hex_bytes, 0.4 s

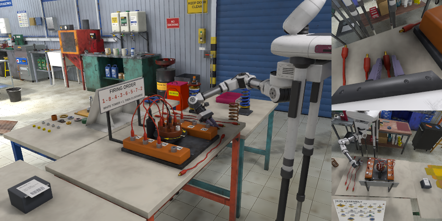R 289 647 1601, 58 62 -52, -66 0 -75, 28. Base. Camera 662, -1 31 95, 100 4 0

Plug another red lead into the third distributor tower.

800800800800800800FFF800800800
